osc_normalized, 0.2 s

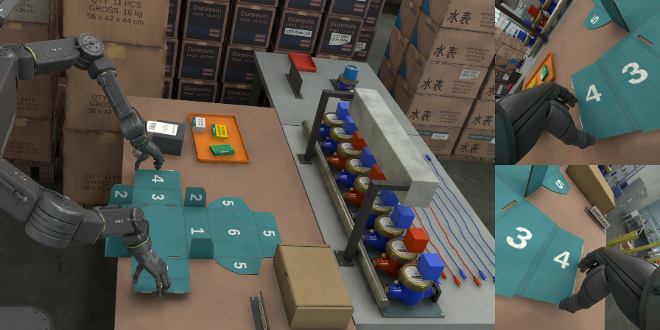R 519 -267 884, -17 -14 -98, 95 -29 -13, 62, tips 13 3 105, 14 80 105, 3 76 105, -11 76 102, -23 77 91. L 515 276 885, -18 14 -97, -95 -30 13, 62, tips 13 -3 104, 14 -79 105, 3 -76 105, -11 -76 103, -23 -76 91. Base. Camera 424 -1370 2053, 21 81 -55, 97 -14 18

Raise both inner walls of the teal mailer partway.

[-0.003, 0.124, 0.114, 0.000, 0.000, 0.000, -0.18, 0.000, 0.000, 0.000, 0.013, -0.016, -0.001, 0.000, 0.000, 0.000, 0.000, 0.000, 0.000, 0.000, 0.000, 0.000, -0.002, -0.123, 0.112, 0.000, 0.000, 0.000, -0.47, 0.000, 0.000, 0.000, 0.014, 0.015, 0.000, 0.000, 0.000, 0.000, 0.000, 0.000, 0.000, 0.000, 0.000, 0.000, 0.000, 0.000, 0.000]
